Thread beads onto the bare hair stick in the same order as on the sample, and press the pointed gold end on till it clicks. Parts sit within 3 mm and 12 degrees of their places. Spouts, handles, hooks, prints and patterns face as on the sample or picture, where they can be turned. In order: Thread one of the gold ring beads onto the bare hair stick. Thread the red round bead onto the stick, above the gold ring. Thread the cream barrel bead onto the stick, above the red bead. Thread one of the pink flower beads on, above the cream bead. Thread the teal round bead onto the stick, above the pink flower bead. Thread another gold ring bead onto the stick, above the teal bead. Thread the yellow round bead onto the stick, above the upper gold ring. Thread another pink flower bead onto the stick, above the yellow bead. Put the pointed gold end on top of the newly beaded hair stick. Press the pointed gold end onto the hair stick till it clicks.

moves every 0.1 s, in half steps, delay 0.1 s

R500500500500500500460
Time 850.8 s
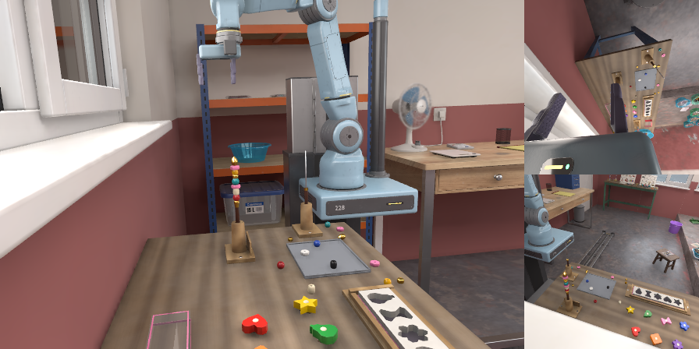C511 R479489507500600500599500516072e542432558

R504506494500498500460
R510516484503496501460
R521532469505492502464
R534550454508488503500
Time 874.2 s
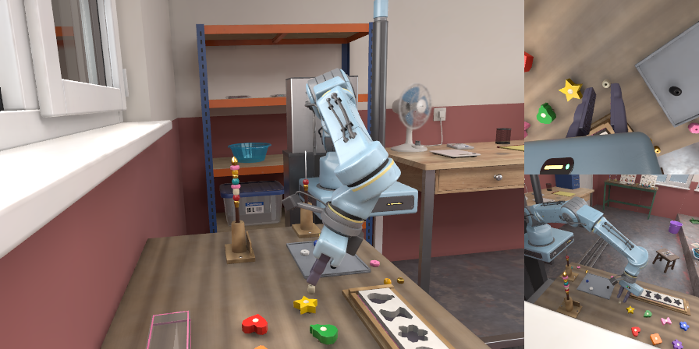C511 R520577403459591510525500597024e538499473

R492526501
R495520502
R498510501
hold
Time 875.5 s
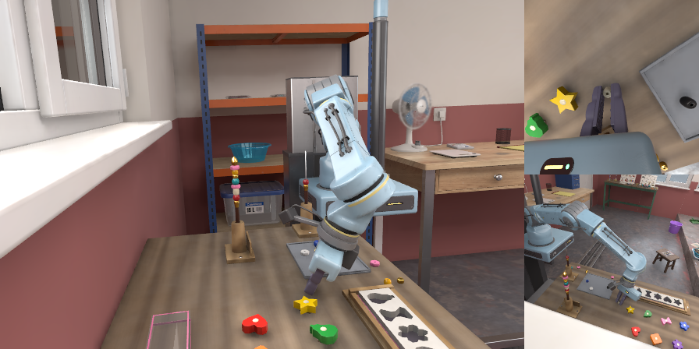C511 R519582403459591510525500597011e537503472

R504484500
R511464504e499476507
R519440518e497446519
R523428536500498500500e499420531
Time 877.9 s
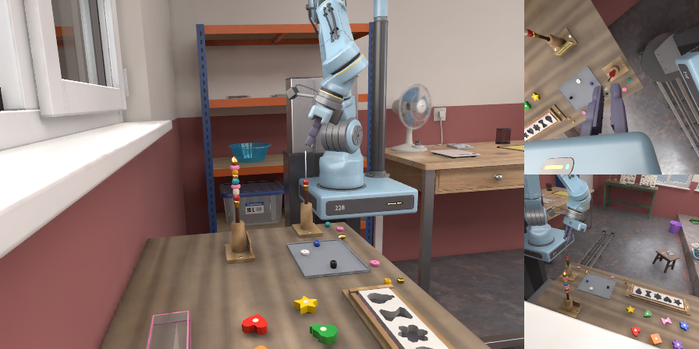C511 R526528479459591509522500597011e547434541

hold
R500500500
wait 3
R490506502
R485510505
R486512504
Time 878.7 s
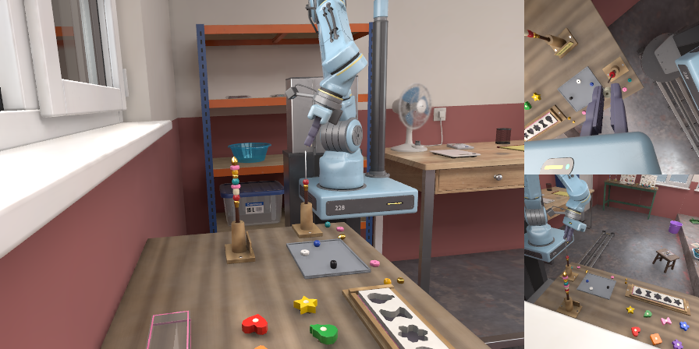C511 R526528479459591509523500597011e546434540

R494512501
R499512498
R500510500
hold
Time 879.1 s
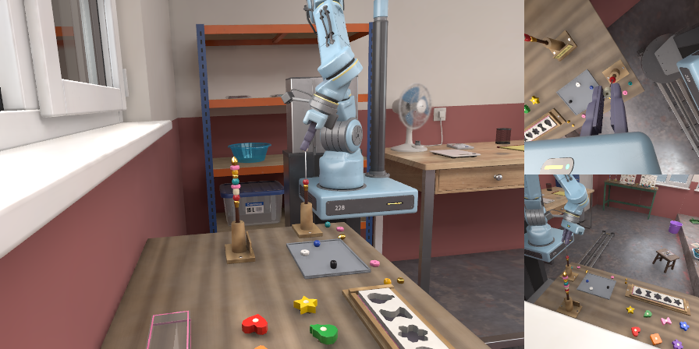C511 R524531480459591509523500597011e545435539

R500500500
hold
hold
R500512500
R500524500
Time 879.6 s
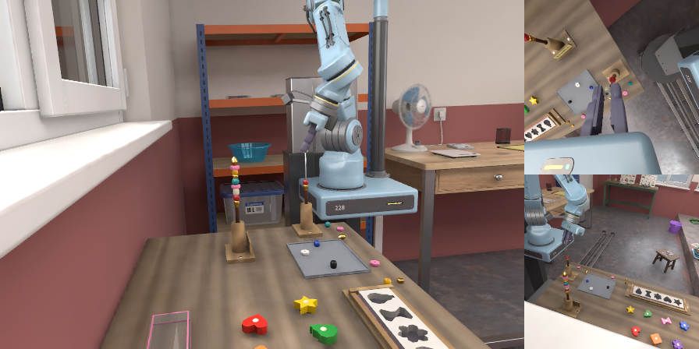C511 R524532480459591509523500597011e545435539

R500536500
R503546501
R502552499
R500550500
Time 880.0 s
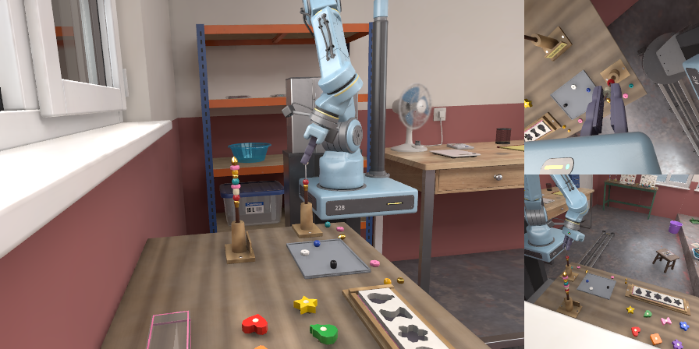C511 R524542480459591509523500597011e541438532

R500538500
R500526500500500500513
R500514500
hold
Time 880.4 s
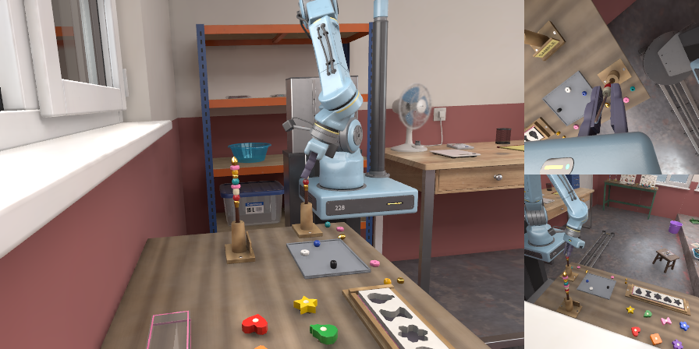C511 R524548480459591509523500597023e539440528

hold
hold
hold
R513492501
R530484499500500500504
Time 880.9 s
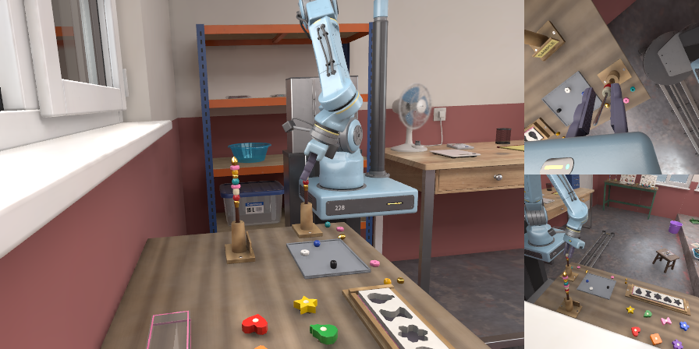C511 R524548480459591509523500597024e539440528

R551480497
R567484492
R578510493500502500500e514508474
R579542499500504500500e506522449
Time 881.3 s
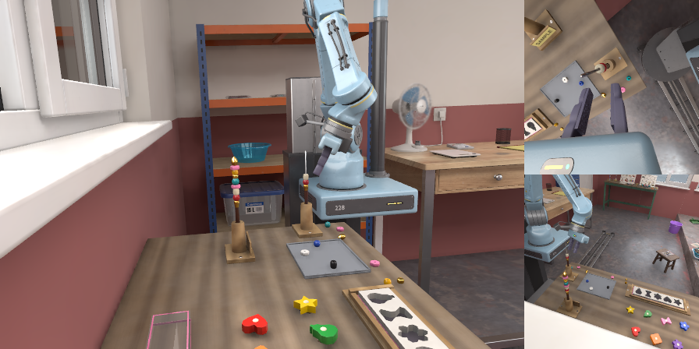C511 R536545479459591509523501597028e544439527

R563570504500504500500
R546586510500504500500
R523594512500504500500
R505588511
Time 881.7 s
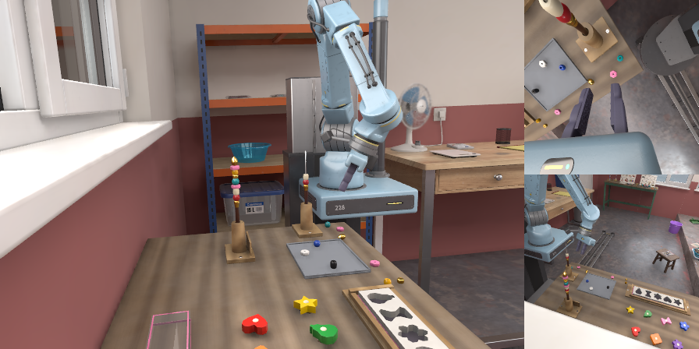C511 R549561480459590511526500597028e544448511

R497566508
R495542504
R495520502
R498508501
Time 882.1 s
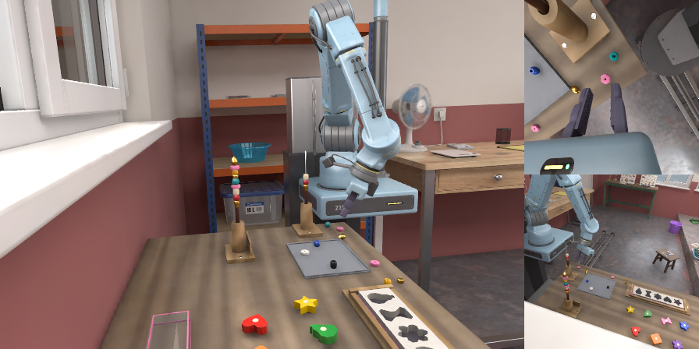C511 R548573482459590511526500596028e544454503

hold
R500500500
hold
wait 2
R496512500
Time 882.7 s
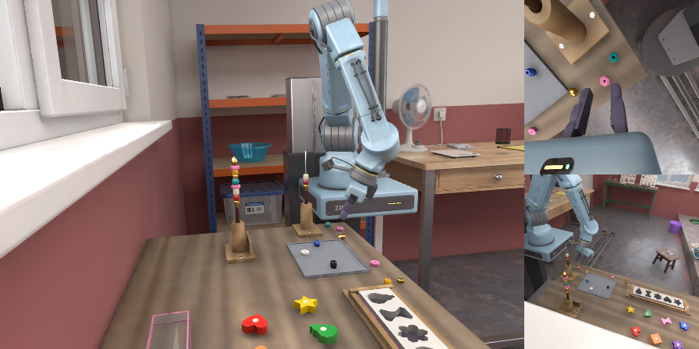C511 R548574482459591511526501596028e544454502

R491522500
R491530500502502499500e486524480
R491530500e486526478
R491528500500500500500
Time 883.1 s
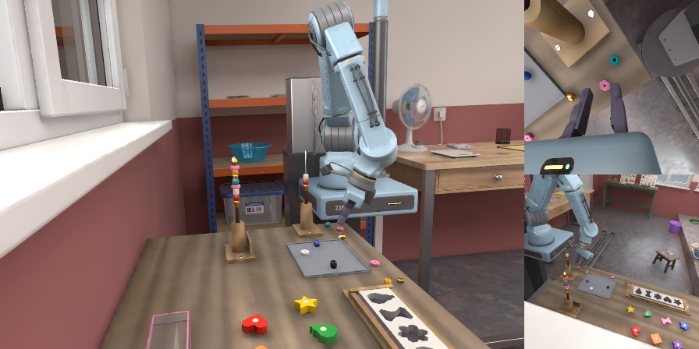C511 R547578482459591511527500596028e542458499

R494520501
hold
hold
hold
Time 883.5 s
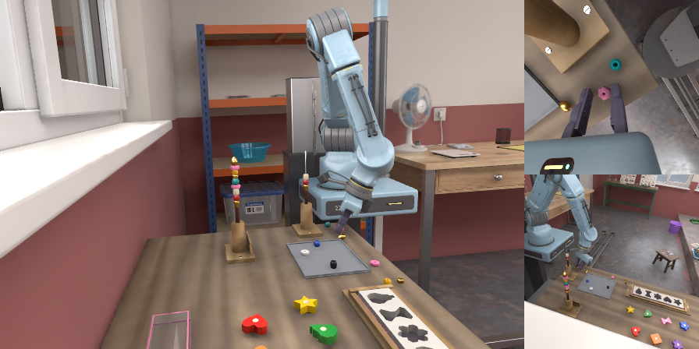C511 R545582482459591511527500596028e541461496

R500500500500500500472
hold
hold
hold
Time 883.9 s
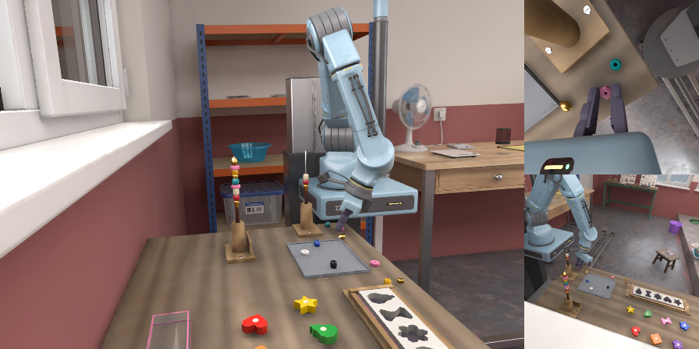C511 R545582482459591511527500596017e541461496

hold
hold
hold
hold
R504484498
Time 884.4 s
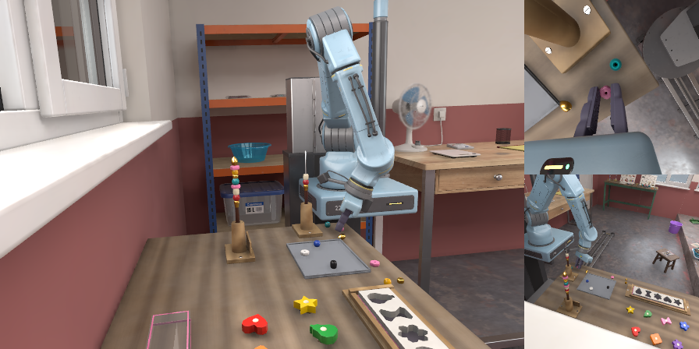C511 R545582482459591511527500596016e541461496

R508462499
R511434495500498500500
R510414493500496500500
R505400491500496500500
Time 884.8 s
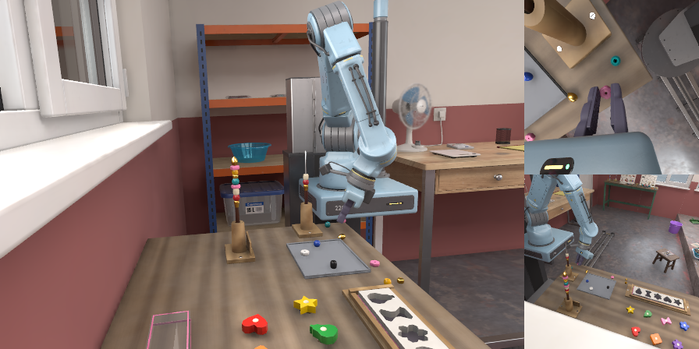C511 R547574481459591511526500597016e543455502

R497398493500496500500
R490396493500494500500e507448587
R482396495500494500500
R469402494502494499500
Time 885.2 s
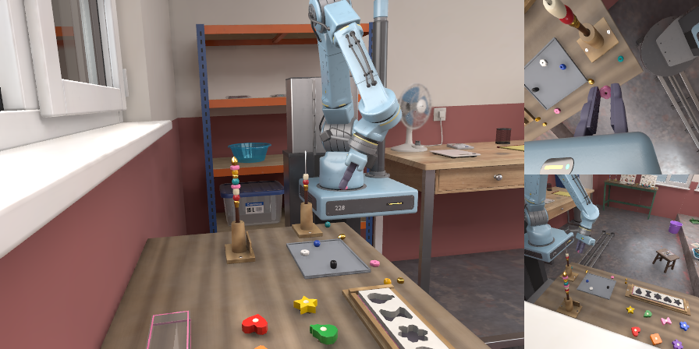C511 R546552480459591509522501597016e545442521

R457410497502494499500
R439424501500494500500
R429442504500494500500
R438468504
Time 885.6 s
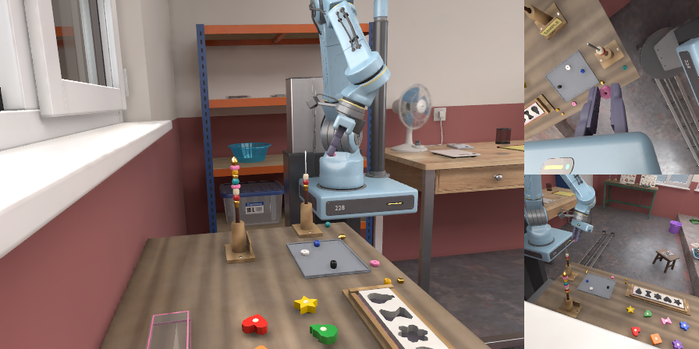C511 R537532479459591507518500598016e548435538

R458488504501498502500
R477498502
R489500500
hold
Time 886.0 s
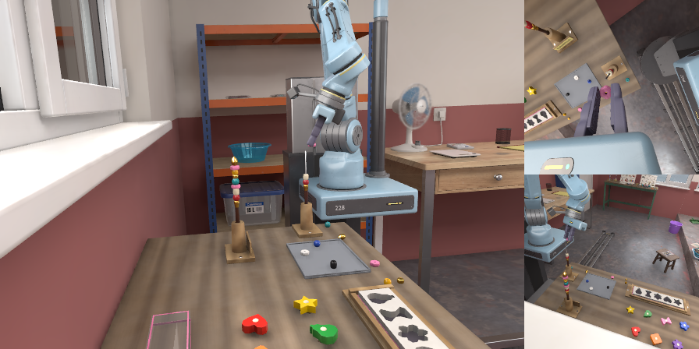C511 R527528480458591507516500599016e548433542

hold
hold
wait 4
R490504502
R480508505
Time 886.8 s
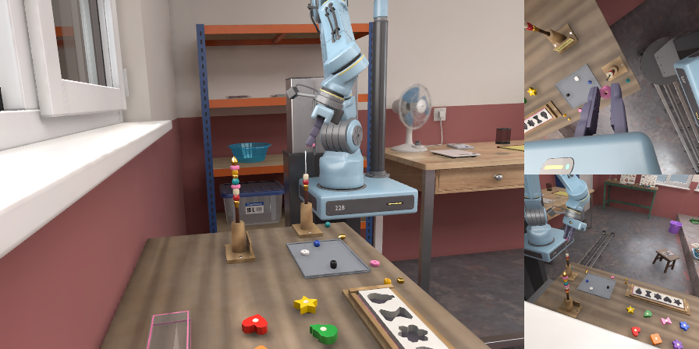C511 R527528480458590507516500599016e548433542

R484512503
R492514501
R498512501
R500510500
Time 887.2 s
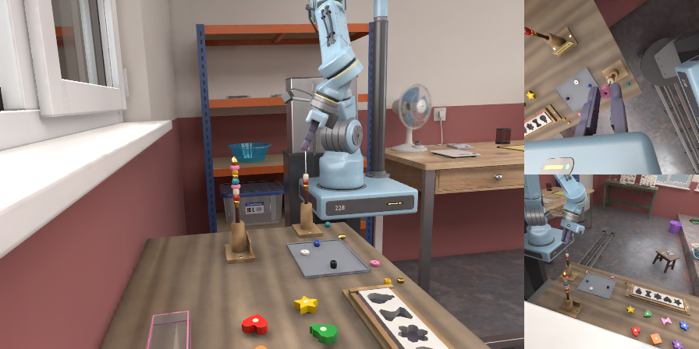C511 R524531480458591507516500599016e547434541

hold
hold
hold
R498514501
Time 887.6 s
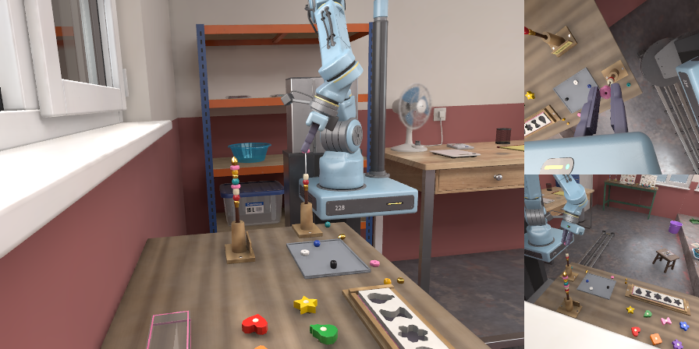C511 R524532480458590507516500599016e546434540

R498530501
R500544500
R500550500
R499544498
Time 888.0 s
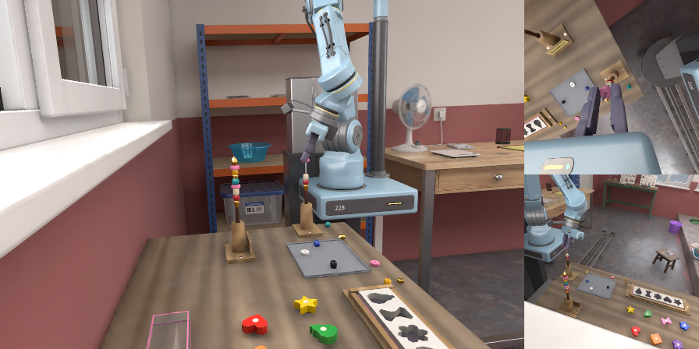C511 R524539481458590507516500599016e544436537

R499534498500498500511
R500518500
hold
hold
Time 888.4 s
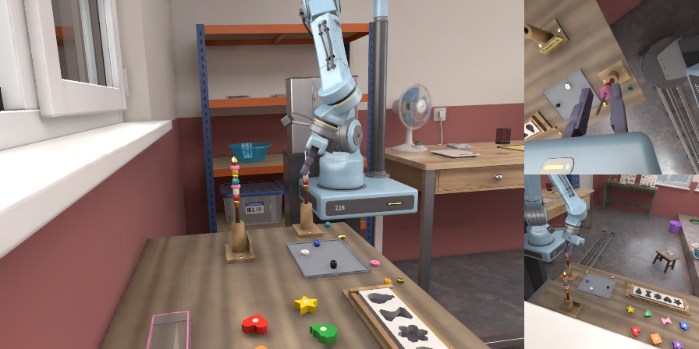C511 R524545480458590507515500599027e541438531

hold
hold
R516492502
R532484503500500500496
R554480502500502500500
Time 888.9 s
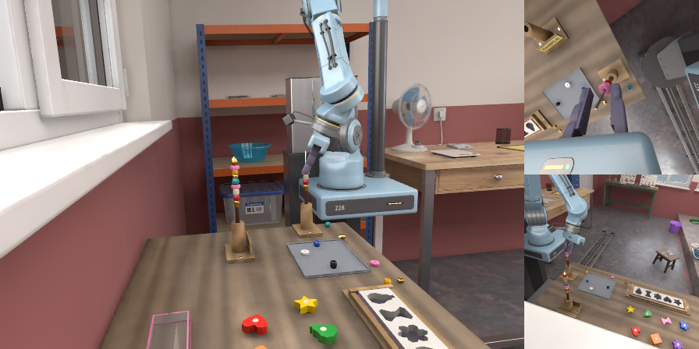C511 R526544480458591506515500599027e542438532

R569488502e519496503
R575520510
R565556521499502498500
R542582525499504498500
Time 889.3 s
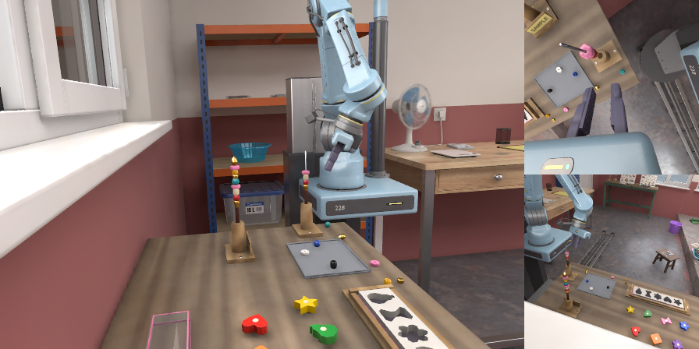C511 R542547483458591507517500599023e546438529

R519594527500504500500
R498598525
R486588522500502500500
R484568514e478542442
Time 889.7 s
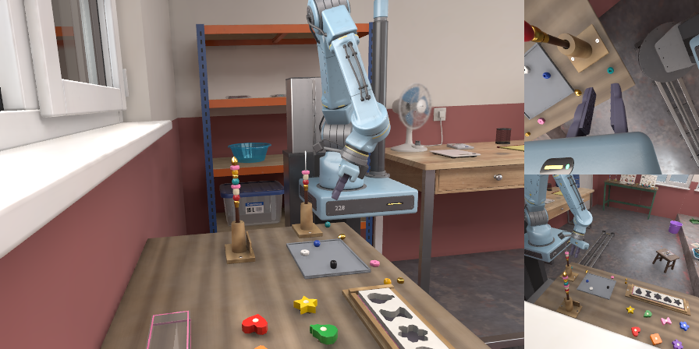C511 R543565488458591508518500598023e544445516

R489542505
R495520502
R498508501500500500500
hold
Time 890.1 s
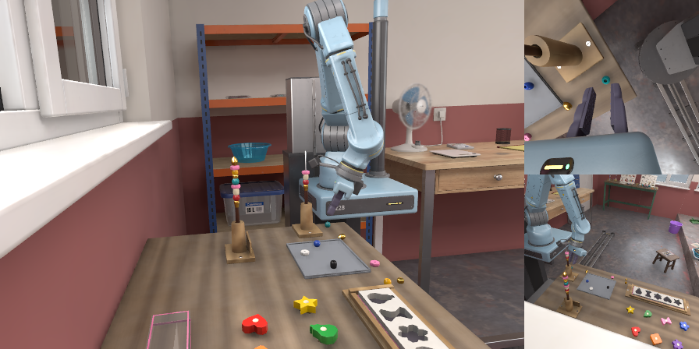C511 R541573489458591508519500598023e541451507

hold
R500500500
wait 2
R496510500
R493522499
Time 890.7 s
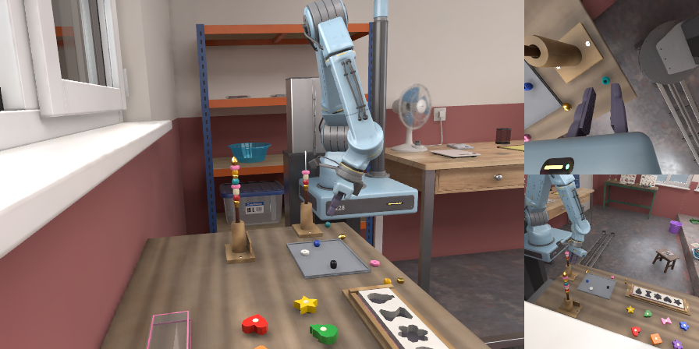C511 R541574489459591508519500598023e541452507

R490530498
R491530500
R491526500
R494520501
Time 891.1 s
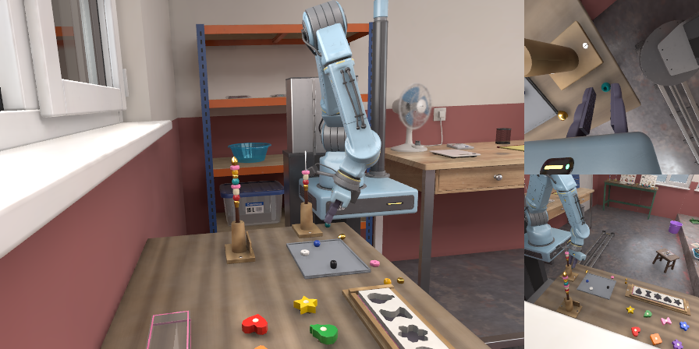C511 R539580489459591508519500598023e539457501

hold
hold
hold
R500500500500500500476
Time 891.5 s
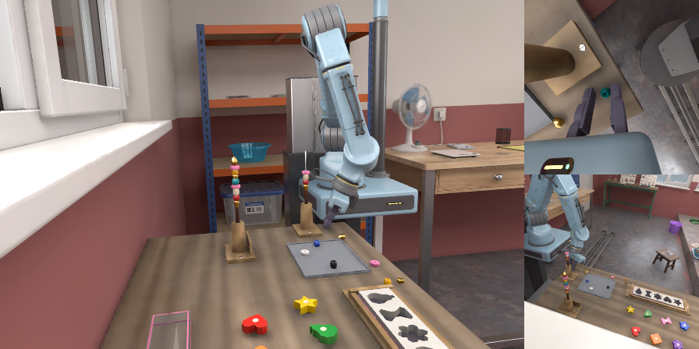C511 R538582489459591508519500598023e538458500

hold
hold
hold
hold
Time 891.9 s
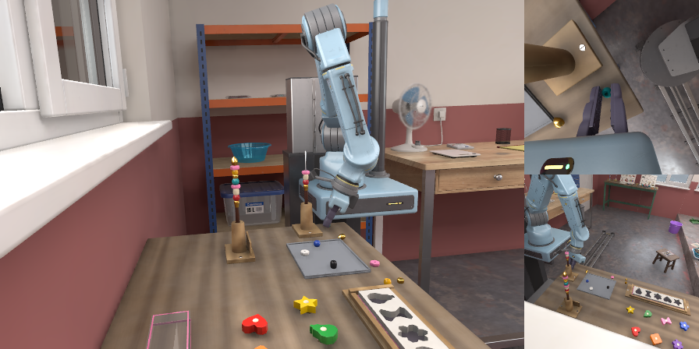C511 R538582489459591508519500598014e538458500

hold
hold
hold
R505484498
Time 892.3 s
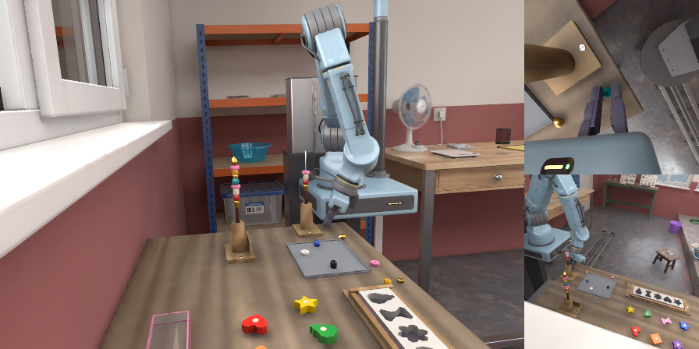C511 R538582489459591508519500598013e538458500

R509462496
R514436492
R517416484500502500500
R517404479e516444578
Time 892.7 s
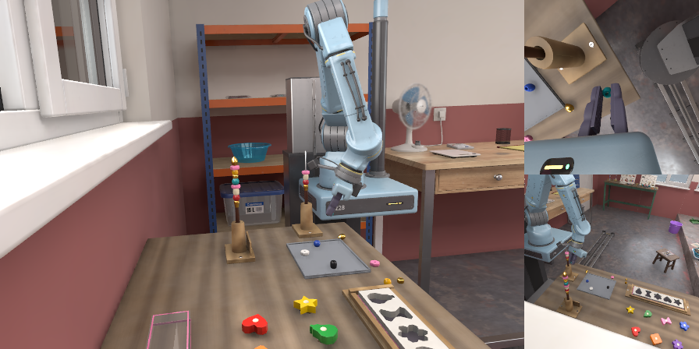C511 R541569487458591508520500598013e542449511

R514398478500502500500e514450579
R505398478
R498398477502502499500
R485400476
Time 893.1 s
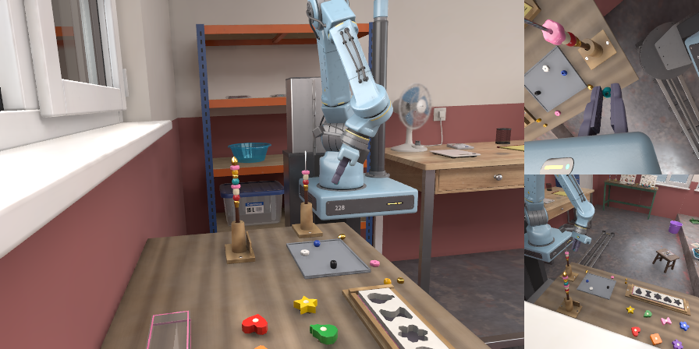C511 R543549483459591508521501598013e545441524

R469406479500502500500
R448422486
R433438493
R441466500
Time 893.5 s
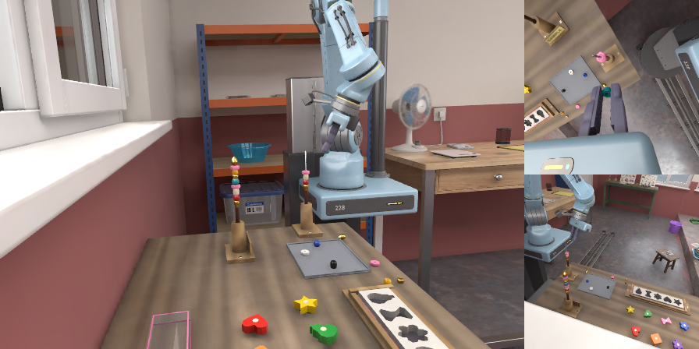C511 R534530479459591509522500598013e548435537

R458490504501502502500
R477500502
R489500500
hold
